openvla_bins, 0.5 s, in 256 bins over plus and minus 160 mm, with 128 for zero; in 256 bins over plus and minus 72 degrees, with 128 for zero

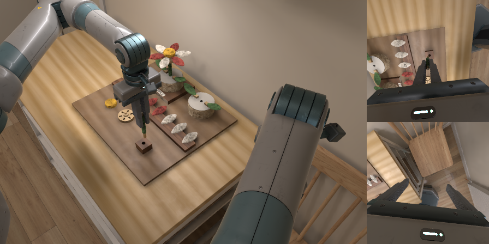R 160 161 642, 0 67 74, 8 74 -67, 128. L -125 -3 976, 0 67 74, -76 48 -44, 12. Base. Camera 862, 0 -67 -74

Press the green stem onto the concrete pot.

128 128 128 128 128 128 255 201 72 156 128 128 128 0 128 128 128
